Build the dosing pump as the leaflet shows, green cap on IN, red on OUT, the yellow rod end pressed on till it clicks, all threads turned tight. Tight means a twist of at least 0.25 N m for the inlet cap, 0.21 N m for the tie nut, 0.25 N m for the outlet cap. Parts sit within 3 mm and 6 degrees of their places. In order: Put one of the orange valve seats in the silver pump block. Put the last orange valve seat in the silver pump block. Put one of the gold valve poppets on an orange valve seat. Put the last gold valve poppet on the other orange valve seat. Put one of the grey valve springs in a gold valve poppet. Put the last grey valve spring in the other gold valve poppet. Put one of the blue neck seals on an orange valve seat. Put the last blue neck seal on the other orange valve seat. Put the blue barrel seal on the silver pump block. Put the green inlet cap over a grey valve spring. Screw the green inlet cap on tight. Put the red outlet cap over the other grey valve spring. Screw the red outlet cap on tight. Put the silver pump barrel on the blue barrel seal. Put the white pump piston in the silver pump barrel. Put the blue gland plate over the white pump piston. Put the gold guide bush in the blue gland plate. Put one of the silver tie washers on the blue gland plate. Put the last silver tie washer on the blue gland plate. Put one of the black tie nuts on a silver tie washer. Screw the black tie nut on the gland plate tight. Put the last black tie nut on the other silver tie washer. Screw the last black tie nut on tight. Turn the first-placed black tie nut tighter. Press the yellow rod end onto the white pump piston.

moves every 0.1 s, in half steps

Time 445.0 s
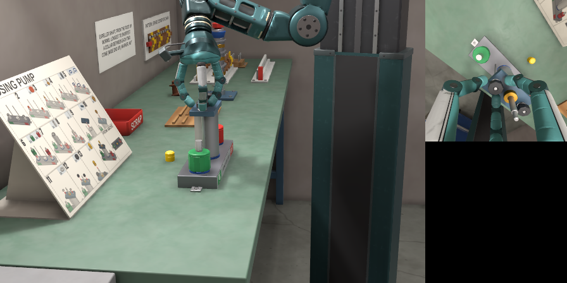C517 R493575574500600501491499600036t500473653i523513652m477513653e555535589

hold
Rt500505500
Rt500505500i496498500m500500499
Rt500505500i496498500
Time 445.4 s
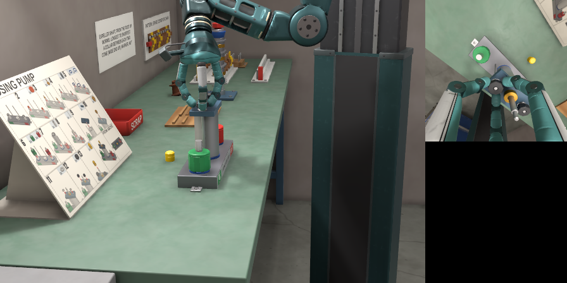C517 R493575574500600501491499600027t500479653i518511652m479512653e555535589

Rt500500499i496498500
Rt500499499i499499500
Rt500509496i491495495m511494496
Rt500517493i484491490m518489491
Rt500516494i485491492m516490492
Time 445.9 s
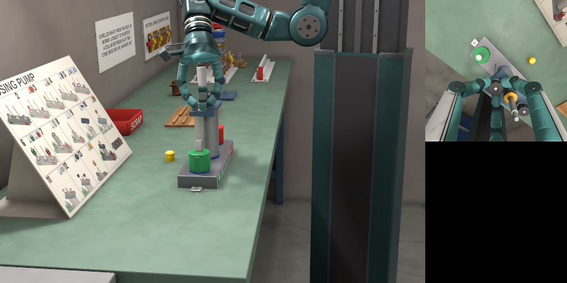C517 R493575574500600501491499600024t500480652i516509652m481511652e555535589

R500500500500510500500t500516493i483490491m518489491
R500500500500528500500t500516493i483490490m518489490
R500498500500542500500t500517492i482489489m519489490
R498500501501548502500t500518491i479488487m521488488
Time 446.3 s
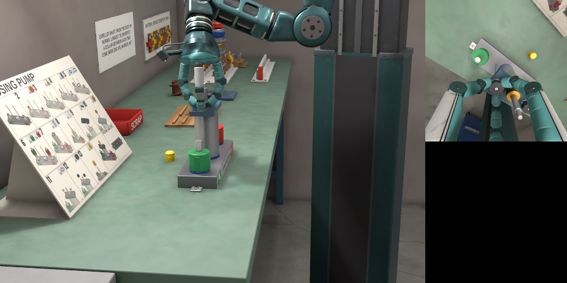C517 R493575574501600500509500600023t500481652i517510652m481511652e558536589

R499500503501548502500t500520490i476486485m523486486
R501498502500548500500t500520489i476486484m525485484
R503498501500548500500m526485484
R503500501500548500500t500519490i477487485
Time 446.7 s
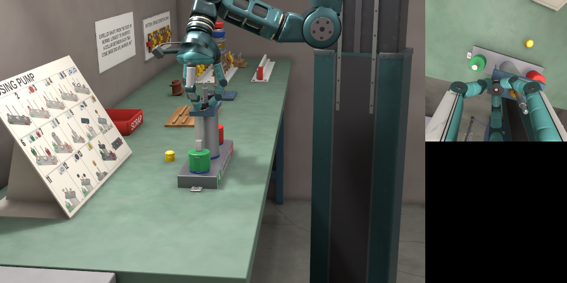C517 R492575574501600500542499591021t500483651i515509651m480511652e563536588

R504498500500538500500m526485484
hold
hold
R504498500500504500500
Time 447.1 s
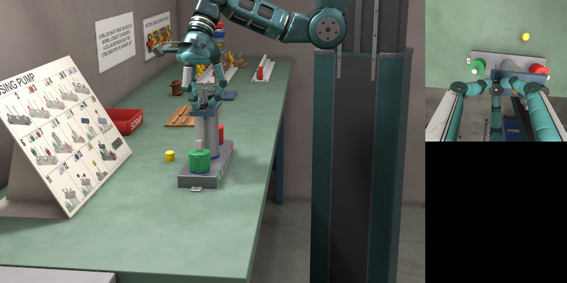C517 R492575574501600500556499583021t500483651i515509651m480511652e565537588

hold
hold
Rt500510496i488493494m514492494
R504500498500502500500t500501500i499500500m501500500
Rt500499500i501500500m499500500
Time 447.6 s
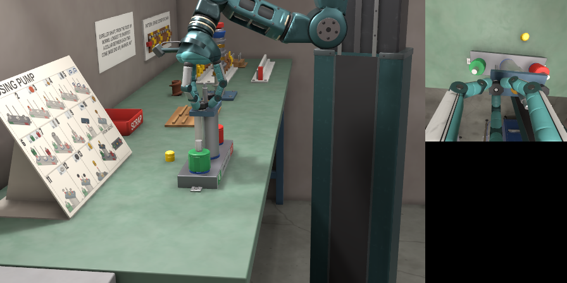C517 R492575574500600500557500582023t500483652i515509652m479512652e566537588

Rt500498500i501501500m499500500
R504500500t500498499i501501499m499501499
Rt500498499i501501499m498501499
Rt500493500i504502500m496502500
